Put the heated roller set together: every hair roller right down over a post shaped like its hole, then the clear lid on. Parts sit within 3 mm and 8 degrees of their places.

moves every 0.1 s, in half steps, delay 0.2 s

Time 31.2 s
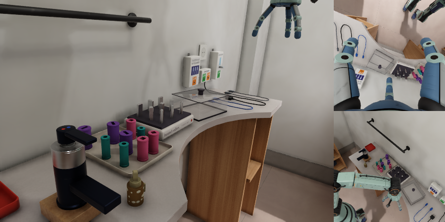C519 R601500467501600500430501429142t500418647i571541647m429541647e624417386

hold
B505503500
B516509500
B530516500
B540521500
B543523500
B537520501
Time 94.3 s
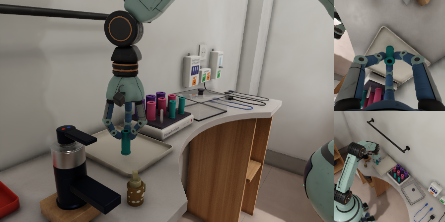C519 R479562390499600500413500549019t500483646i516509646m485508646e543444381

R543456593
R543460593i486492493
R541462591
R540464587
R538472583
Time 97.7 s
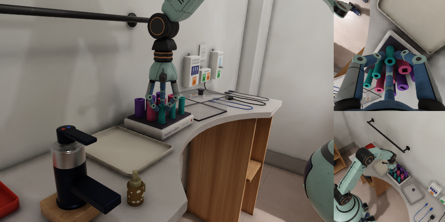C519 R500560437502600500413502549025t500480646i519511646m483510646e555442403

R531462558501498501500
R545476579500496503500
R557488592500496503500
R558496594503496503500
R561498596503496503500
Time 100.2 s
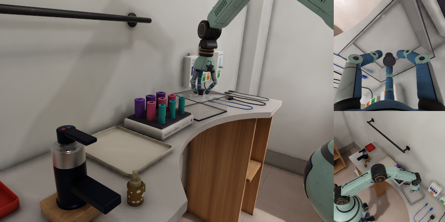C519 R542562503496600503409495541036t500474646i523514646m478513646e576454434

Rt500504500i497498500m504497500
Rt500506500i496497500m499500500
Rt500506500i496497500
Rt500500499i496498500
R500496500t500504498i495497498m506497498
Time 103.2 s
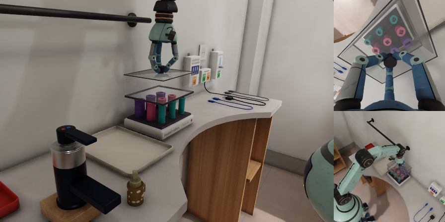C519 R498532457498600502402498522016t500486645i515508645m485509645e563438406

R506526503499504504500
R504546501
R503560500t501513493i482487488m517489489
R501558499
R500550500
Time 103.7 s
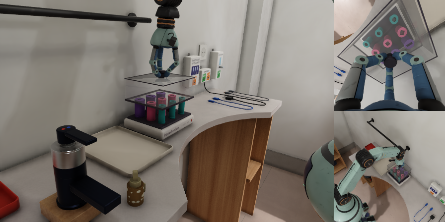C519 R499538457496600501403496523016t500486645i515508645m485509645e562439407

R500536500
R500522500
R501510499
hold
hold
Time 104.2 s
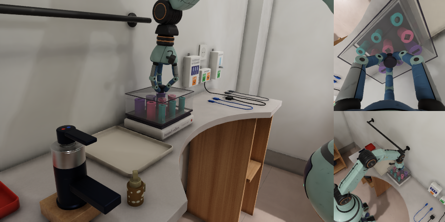C519 R499550457496600501403496523016t500486645i515508645m485508645e559443409

hold
R499500501500502500500
hold
R500506500
R500510500
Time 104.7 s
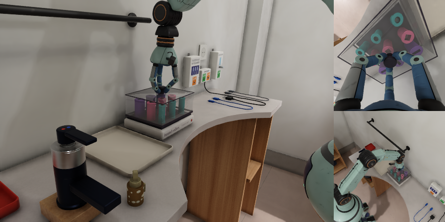C519 R499551457496600501403496524016t500486645i515508645m485508645e559443409

R500510500
R500508500
R500506500
hold
Rt501513494m517489490
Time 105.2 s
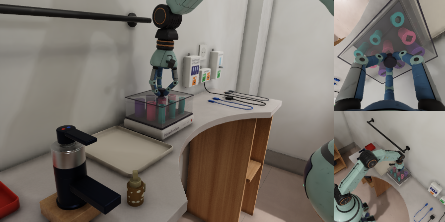C519 R499553457496600501403496524016t500486645i515508645m485508645e558444410

hold
Rt501510496i486491492m513492493
Rt500504499i495497498m505497498
Rt500499500i501501500m499501500
R500502500t500497500i503501500m497502500
Rt500495500i504502500m496502500
R500500500t500480500i515509500m484509500
R500496500t500478501i518511501m482510501
R500476500t500481500i514509501
R503454497t500491500
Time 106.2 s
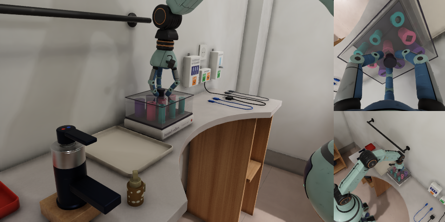C519 R499553457496600501403496524041t500472646i525513646m475514646e558444410

R522440482t500497500
R542436465
R557434455
R560436452
R555446455
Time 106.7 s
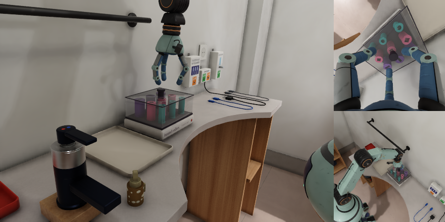C519 R505539452496600502403495524065t500458646i535520647m465520646e565436405

R545458462
R524478479
hold
hold
hold
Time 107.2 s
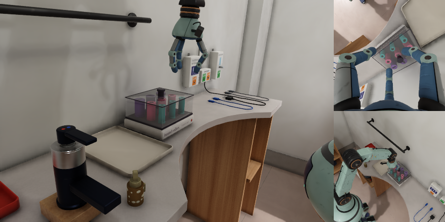C519 R517528443495600502403495524065t500459646i535520647m465520646e578423394

hold
hold
hold
hold
hold
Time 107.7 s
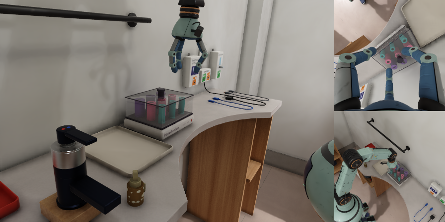C519 R516529443496600501403496524065t500459646i535520647m465520646e578424394

hold
hold
hold
hold
hold
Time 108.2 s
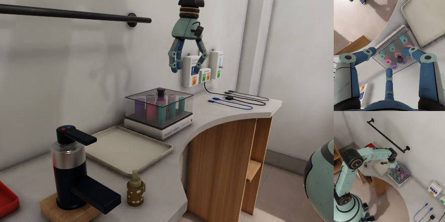C519 R516529443496600501403496524065t500459646i535520647m465520646e578424394

done
